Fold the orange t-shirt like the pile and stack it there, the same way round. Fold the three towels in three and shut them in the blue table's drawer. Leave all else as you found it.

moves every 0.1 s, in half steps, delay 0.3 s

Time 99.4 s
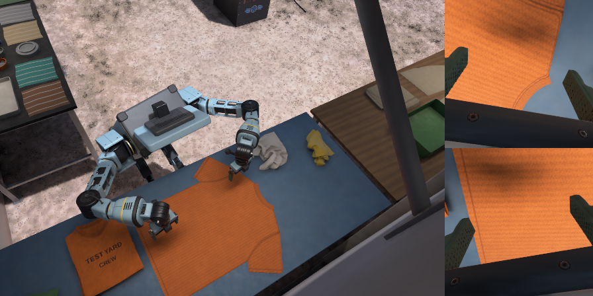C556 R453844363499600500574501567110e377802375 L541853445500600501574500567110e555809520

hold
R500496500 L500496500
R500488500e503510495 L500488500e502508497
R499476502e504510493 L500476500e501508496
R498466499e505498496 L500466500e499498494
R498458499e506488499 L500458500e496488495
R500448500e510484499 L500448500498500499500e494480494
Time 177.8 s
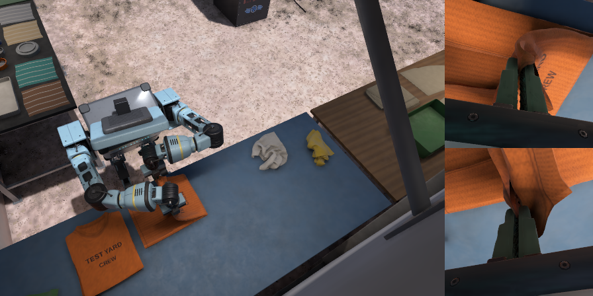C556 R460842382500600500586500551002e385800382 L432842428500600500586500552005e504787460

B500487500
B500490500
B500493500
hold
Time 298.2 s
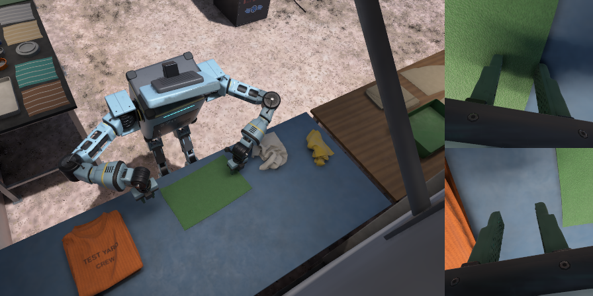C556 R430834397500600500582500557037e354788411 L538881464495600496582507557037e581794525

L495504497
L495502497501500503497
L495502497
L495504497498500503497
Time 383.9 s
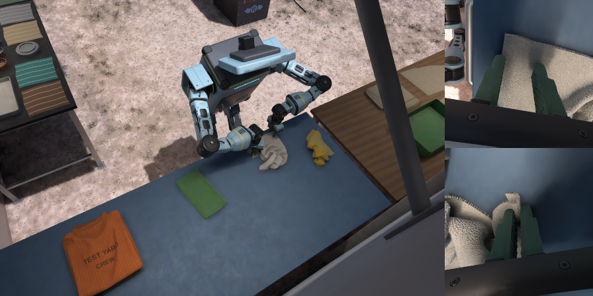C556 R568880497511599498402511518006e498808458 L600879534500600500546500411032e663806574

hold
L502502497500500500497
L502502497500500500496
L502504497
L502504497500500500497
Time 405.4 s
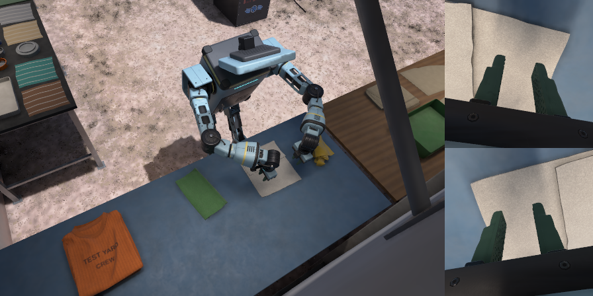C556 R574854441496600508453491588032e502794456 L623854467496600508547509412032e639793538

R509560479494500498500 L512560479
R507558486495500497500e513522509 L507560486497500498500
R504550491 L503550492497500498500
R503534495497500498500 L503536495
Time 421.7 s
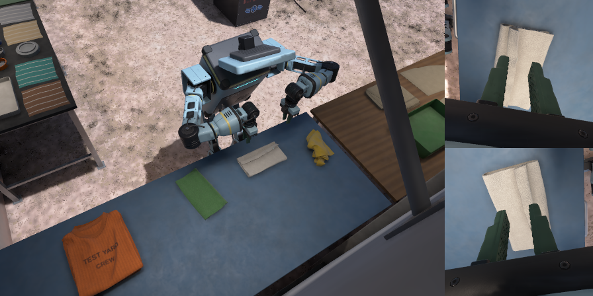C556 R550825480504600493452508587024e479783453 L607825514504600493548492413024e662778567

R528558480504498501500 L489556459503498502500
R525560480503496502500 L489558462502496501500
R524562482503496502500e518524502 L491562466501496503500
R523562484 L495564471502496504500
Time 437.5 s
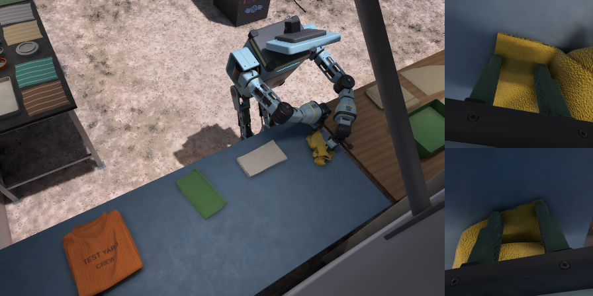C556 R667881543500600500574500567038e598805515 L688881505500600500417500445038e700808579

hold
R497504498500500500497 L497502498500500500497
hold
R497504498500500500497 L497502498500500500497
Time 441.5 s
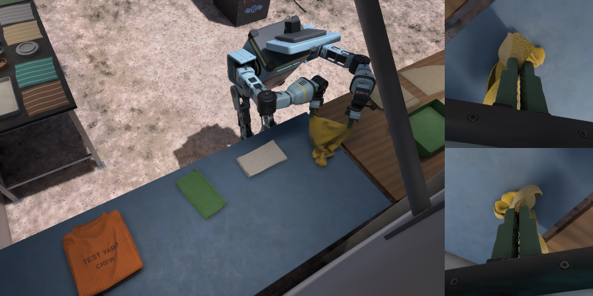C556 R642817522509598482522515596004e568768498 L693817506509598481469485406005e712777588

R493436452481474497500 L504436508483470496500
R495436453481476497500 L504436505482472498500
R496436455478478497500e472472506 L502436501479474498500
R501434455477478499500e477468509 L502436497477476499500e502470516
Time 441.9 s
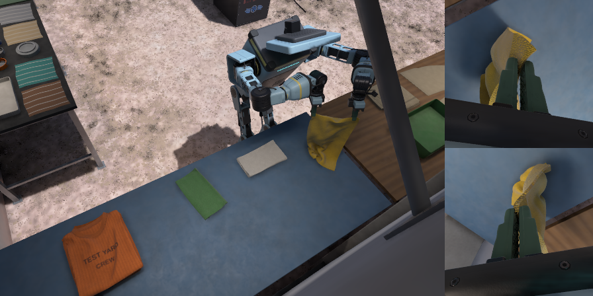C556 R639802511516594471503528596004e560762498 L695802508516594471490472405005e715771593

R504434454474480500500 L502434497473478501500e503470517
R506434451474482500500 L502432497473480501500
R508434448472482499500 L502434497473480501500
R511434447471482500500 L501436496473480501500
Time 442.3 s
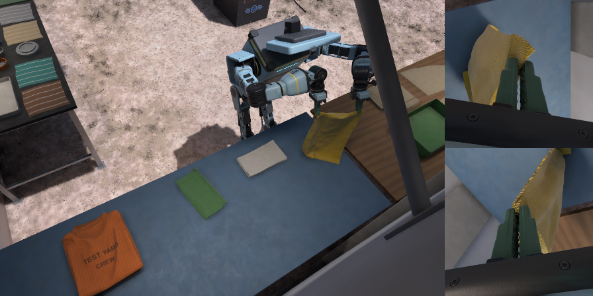C556 R639788501524589460488543589004e555756499 L695788508524588460507457410005e715764595

R515434445473480501500 L501436496473480501500
R519434446474480500500 L502436497472478503500
R522436445472482499500e497484508 L504434498472478503500
R522438448472482499500e501480510 L502438497473480501500
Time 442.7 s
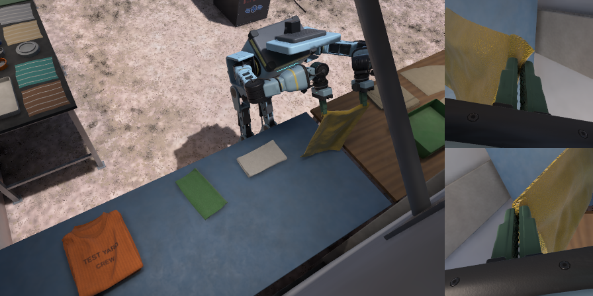C556 R642774490530579447477560576004e553751501 L695774507531579447521440423005e715760598

R520448458477486499500 L501448498478484500500
R515464469484490499500 L501464498486488500500
R508482484490494501500 L501482498493494500500
R503494495
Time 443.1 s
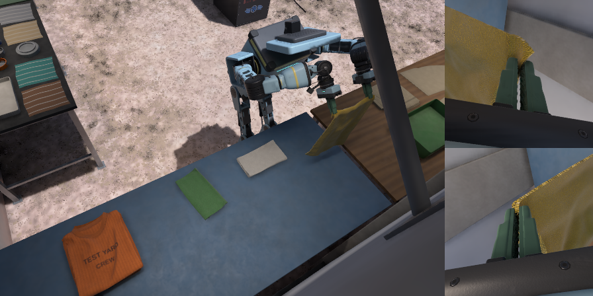C556 R646760478539568438468573560004e552748503 L696760506539567437532426441005e714755600

hold
L502500501
hold
L500500500
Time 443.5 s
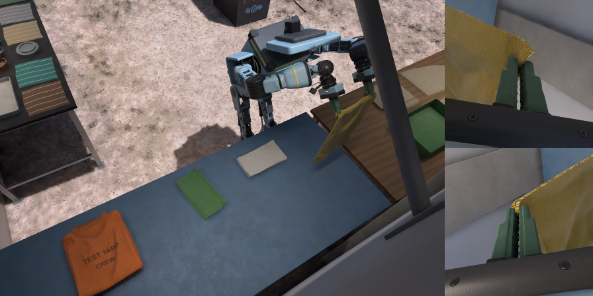C556 R648757476541564435465577554004e553747503 L696757506541564436535424446005e713754600

hold
hold
hold
hold
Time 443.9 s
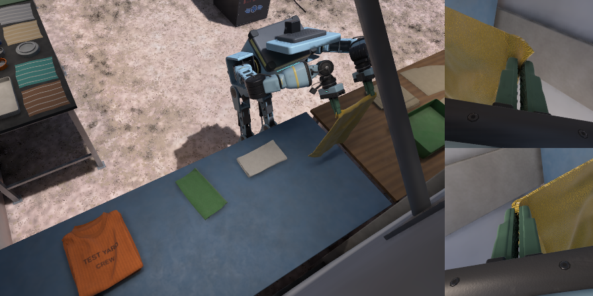C556 R648757476541564435465577554004e553747503 L696757506541564436534424446005e713754600

R507508490 L507506490
R513516477 L514516478
R520530465 L522530467e499512490
R524540460 L525540462
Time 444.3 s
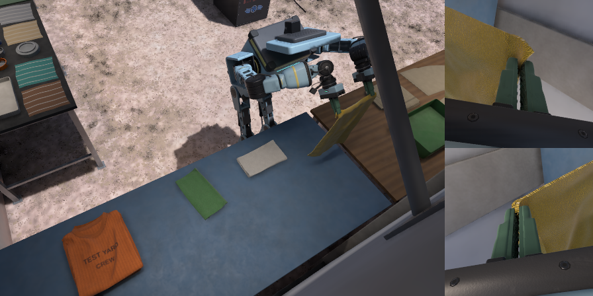C556 R648757475541564435465577554004e553747503 L696757506541564436534424446005e713754600

R521550464 L523550465
R516556472 L518556473
R510560481 L511560483
R505562492 L505562492
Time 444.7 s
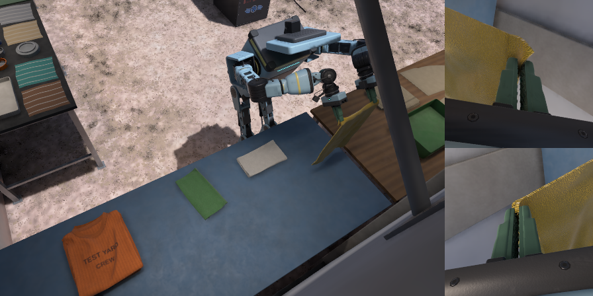C556 R653764468541565435465576555004e556750502 L701764499541565436535424445005e713756597

R499564502e491524489 L499564502499500502500
R491560513502500501500e487518491 L491560513501500503500
R483552530 L483552530503500502500e516518515
R476546540503500502500 L476546540e515512517
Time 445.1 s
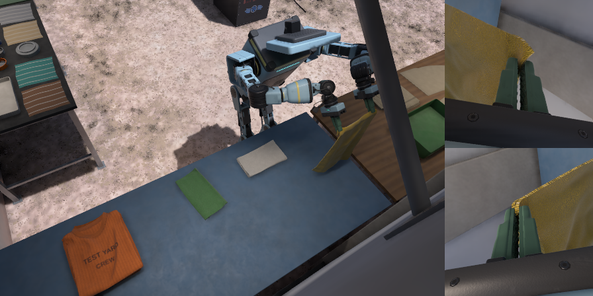C556 R655779465541564435465577554004e556758499 L703779496541565436535424446005e716765597

R471544543505500503500 L473544545503500502500e515514517
R473546545505500503500 L471548543507500504500e513512516
R474546543504500505500 L475546541507500504500e511516512
R475544541506500506500 L474544543507500504500e511518512
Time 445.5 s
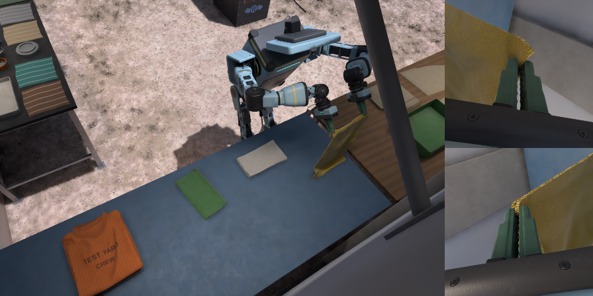C556 R651788472540566437465575556004e553761497 L699789502540566436535425444005e719768599

R473548542507500504500 L474546543507500504500e509516511
R474546543507498504500 L473544542507500504500e508512510
R473544545507498504500 L471546543507500504500
R473544545507500504500 L473546545507500504500
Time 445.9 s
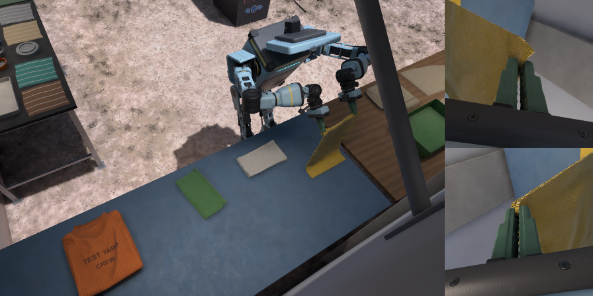C556 R645798481538570439463572559004e549763496 L693799512538570440538429441005e722772603

R474544543507500504500 L474544543507500504500
R474546543508500505500 L474546543508500505500
R473548545510500507500 L473548545509500504500
R473546545508500505500 L473546545509500504500
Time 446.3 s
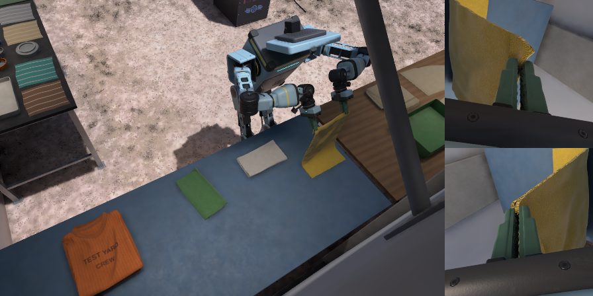C556 R639808490537573443461568562004e546767495 L687808521536574443540432438005e723775605

R473546545507500507500 L471544543508500505500
R473544545508500505500e501510498 L471542543508498505500
R471540548510500507500 L472540546510498507500e499512497
R470536550512500508500 L470536550512500508500e500506500
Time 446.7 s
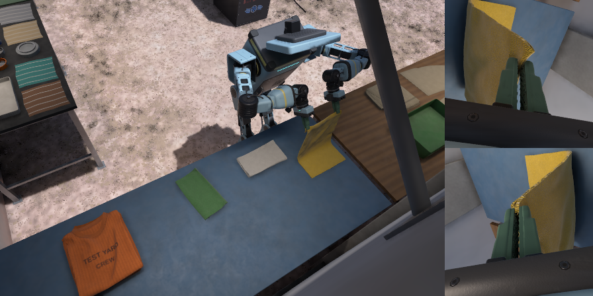C556 R632818500534578447459563566004e545771494 L681818531533578447542438434005e725780606

R468532553513500509500 L468532553513500509500
R465528556515500510500 L466528555515500510500
R465526556517500511500 L465526556516500508500
R466524559518500512500 L464524558518500509500
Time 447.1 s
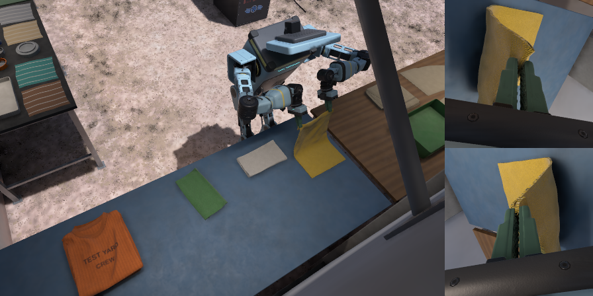C556 R626827510530583453456556570004e545773494 L674826541530583453545445430005e725783606

R466522559523500513500 L462524558520500513500
R465522556524500514500e500504500 L464522558523500515500
R471518548520500513500 L472518546520500513500
R480512535515498510500 L479512532515500510500
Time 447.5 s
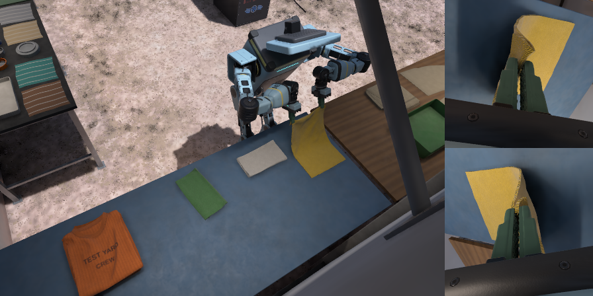C556 R618832523523590464451543576004e546775493 L666832554523590464549457424005e724785605

R491506518 L488508518
R497502505
R499500502502500501500 L500500500503500499500
hold
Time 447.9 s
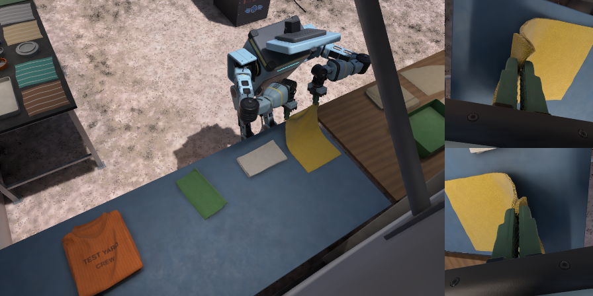C556 R612835532515596476448529581004e547776493 L661835563515596476552472419005e724788604

hold
hold
R500512500505502503500 L500510500503502502500
R497526501511502505500 L500524500508502505500
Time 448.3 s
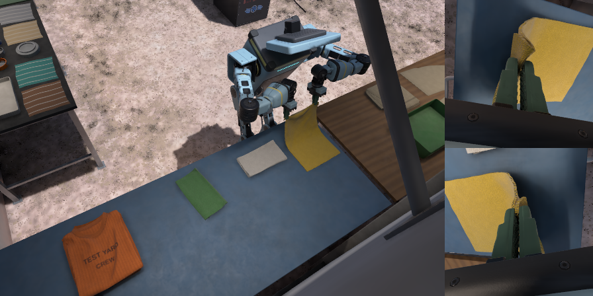C556 R612835532515596476448528581004e547777493 L660836563515596477552473419005e724788604

R497540501516502508500 L502540501515502510500
R498546499518502512500 L503548499520502513500
R501550498522502514500 L505550496522500514500
R502550497524500514500 L505548492522500514500
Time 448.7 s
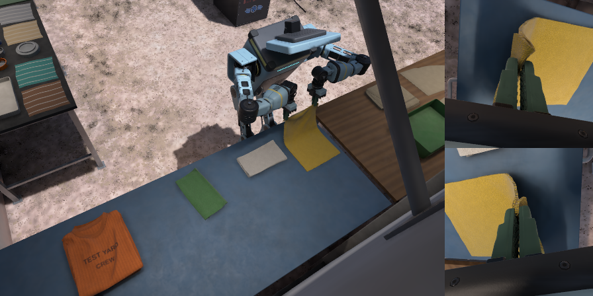C556 R612840532511598483448520583004e546780493 L660840563511598483552480417005e724791605

R504546491527500513500 L508546488524502514500e499520502
R508542484526500515500 L511542483526502515500
R514538478526500515500 L513538477525500516500
R515536477526500515500 L513536477525500516500
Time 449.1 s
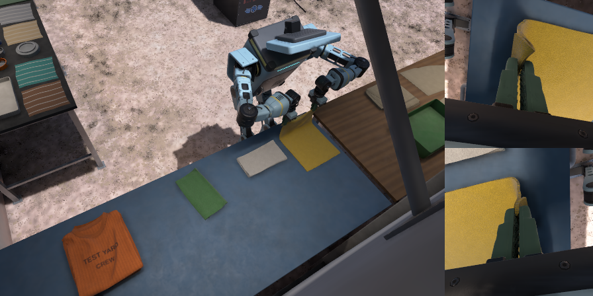C556 R612850532501600498448503585004e546786492 L661850562501600498553497415005e725797607

R515534474526500515500 L515534477524500514500
R515534474524500514500 L516534475524500514500
R518532473524500514500e531520504 L516532472523500515500
R518530473524500514500 L519530472523500515500
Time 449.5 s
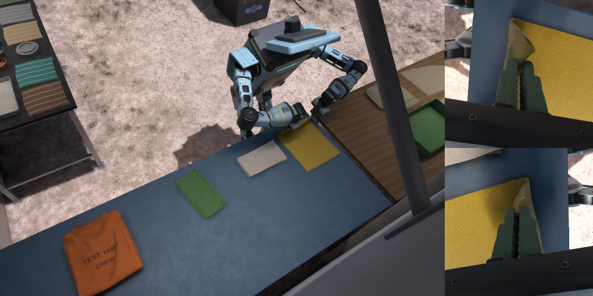C556 R615858527489598517449480583004e547793493 L664858557489598517551520416005e723801605

R517528470522500514500 L519530472523500513500
R517530470522500514500 L517530470521500512500
R517532470520500513500 L517532470519500510500
R518532473518500509500 L519530472518500509500
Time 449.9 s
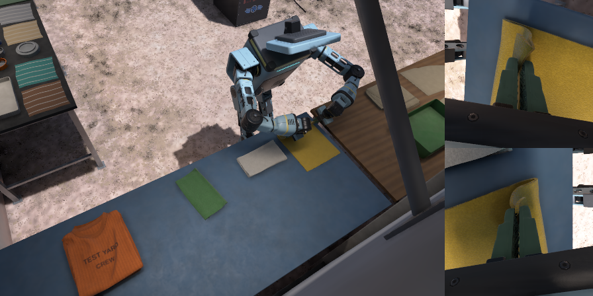C556 R619865521479591535452459578004e554798494 L668865551478591535547541422005e719806600

R514526478514500507500 L514526478514500507500
R509518487510500507500 L510518485510500507500
R504508493 L504508493
R501504498502500501500 L501502498500500500495
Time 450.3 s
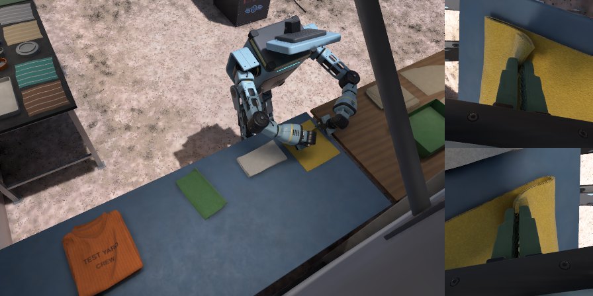C556 R623872515471583548456444571004e563805497 L672872545471583548543556429005e712811592

hold
hold
hold
hold
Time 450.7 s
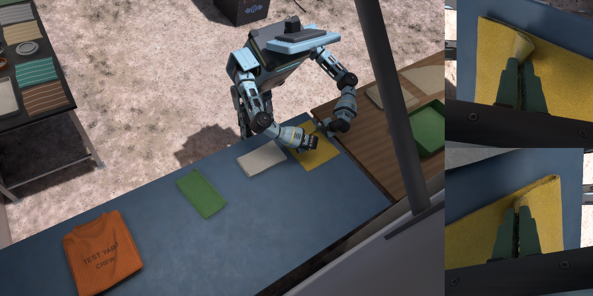C556 R624873514469581550458441569004e567807498 L673873544469581550542559431005e709812589

hold
hold
hold
R503502499498500499540 L502502497500500500540
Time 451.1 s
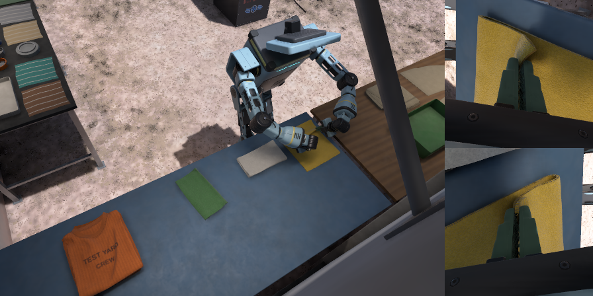C556 R624873514469581550458441569004e567807498 L673873544469581550542558431003e709812589

R503502499497500498540 L503504495498500499540
R502502501498500499540 L502504497498500499540
R502500501500500500540 L500500500498500499527
R502500501500500500540 L500500500
R500500500500500500534
hold
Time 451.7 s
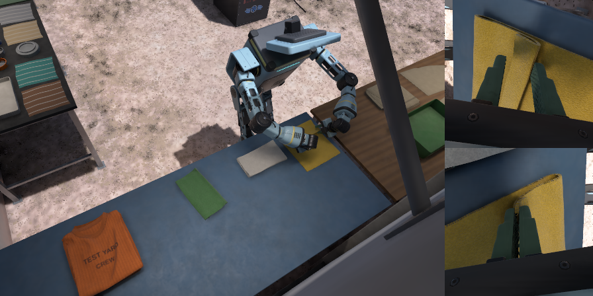C556 R624874513470582549457443570004e567807498 L673874543470582549543558430037e709812589

hold
hold
R500502500495500497500 L500502500495500497500
R500502500487500494500 L499502502488500492500
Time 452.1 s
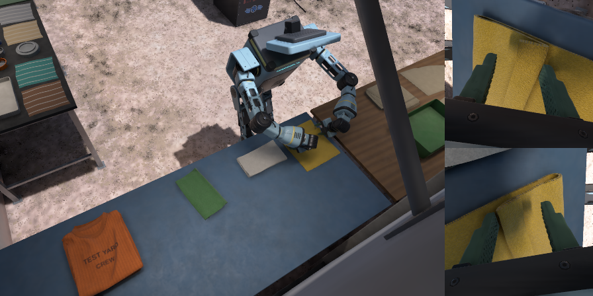C556 R624874514470582549457443570050e567807498 L673874543470582549543557430050e709812589

R499504502479500488500 L499502502480500487500e525484521
R499506502474500485500 L501504503474500485500
R499506502472500484500e467478488 L499506502472500484500
R499504502472500484500 L499506502472500484500
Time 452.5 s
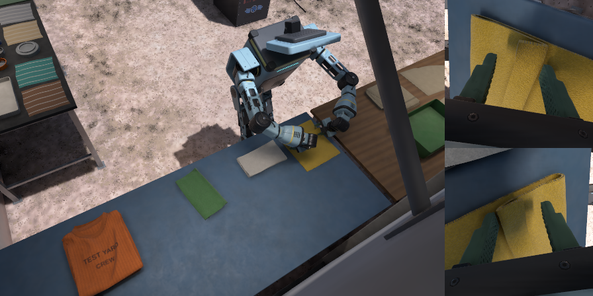C556 R624874514472585545456447572050e565806498 L673874543473585545544553428050e710812591

R499506502472500484500 L499506502472500484500
R499508497472500484500 L500508500472500484500
R504510491472500484500 L505510492472500484500
R511510483473500482500 L512510482474500485500
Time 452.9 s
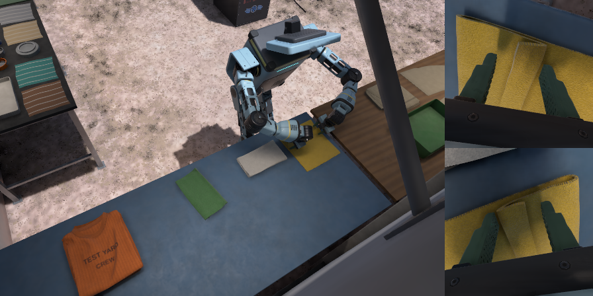C556 R624875514483595527451468581050e559802495 L673875544484595527549532419050e716809597

R520506470480500487500 L518506469479500488500
R526502457487500491500 L526502457485500490500e497490491
R529498452492500495500 L529498452
R529496452e522492503 L528496454
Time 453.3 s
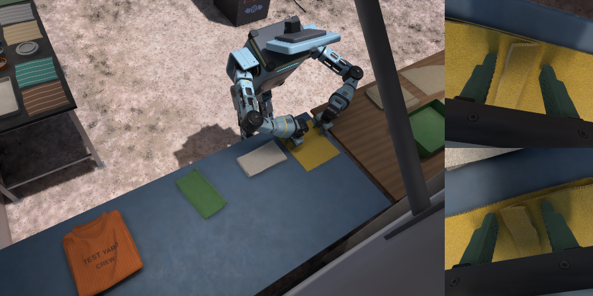C556 R625877512496600507448492585050e554801494 L674877542496600507552508415050e719809601

R527488455 L526490457
R525478459 L525480459
R522470467 L523468465
R520460473 L519458472
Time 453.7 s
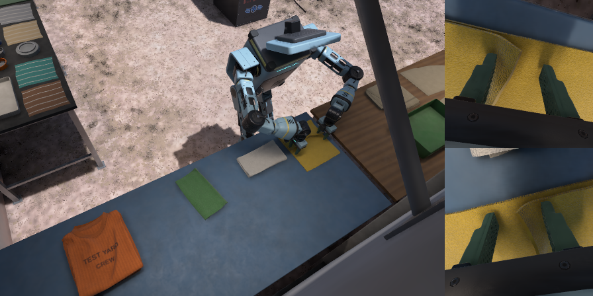C556 R631877503500600500448500585050e557800495 L680877532500600501552500415050e718807598

R518454480 L517454478
R514452485 L513452484
R510450488 L510448488
R508448491e506468499 L507450490
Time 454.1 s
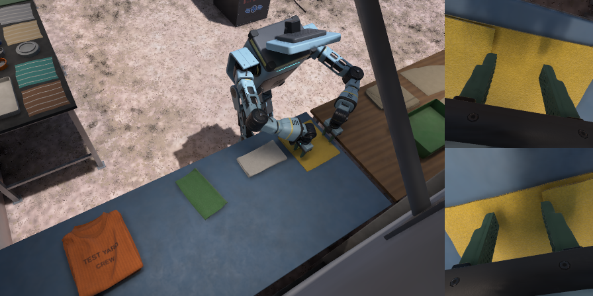C556 R636871495500600500448500585050e561797495 L685871525500600500552500415050e716804594

R509448494 L505448492
R509448494 L506450494
R507458497 L505458496e503474499
R504470501 L502470497e503478499
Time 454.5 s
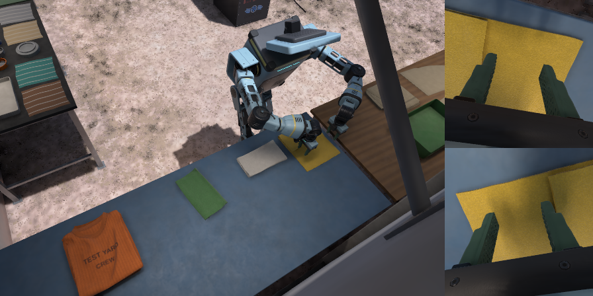C556 R639860492500600500448500585050e562792495 L688860522500600500552500415050e716799593

L501484498
R503496499 L500496500500500500500
hold
R500500500
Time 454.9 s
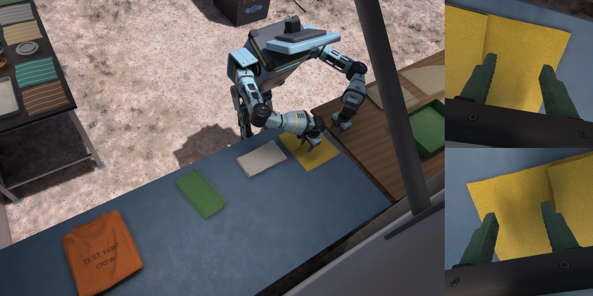C556 R640851492500600500448500585050e563787495 L688851521500600500552500415050e716793592

R501500498500500500488 L501502498500500500488
R505506489 L507508490
R512514479 L513514480
R520526465 L521526468
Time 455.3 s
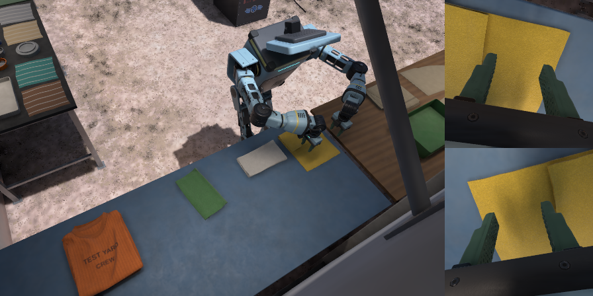C556 R640850492500600500448500585050e563787495 L689850521500600500552500415050e716793593

R526534457 L524534460
R526544460 L523544462
R522550467500500500500e536524514 L522550467
R516556472e532526514 L518556473
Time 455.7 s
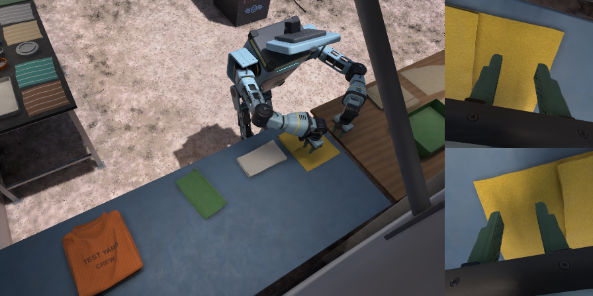C556 R643853487500600500448500585038e567789496 L691853516500600500552500415038e714795590

R513558477e527530513 L512558479
R508566484e522536514 L507562486
R507560490 L507560490
R503552495 L503552495
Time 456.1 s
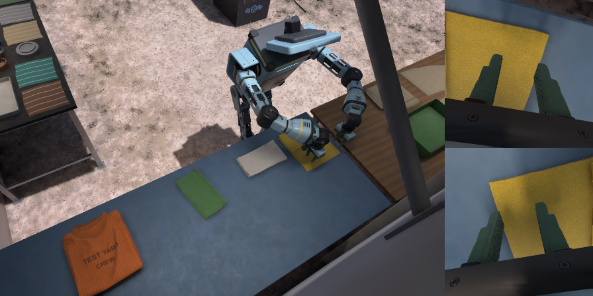C556 R648866479500600500448499585038e576797499 L696866509500600501552501415038e707802584

R501536498 L501536498
R500518500 L500518500
L500506500
R500500500
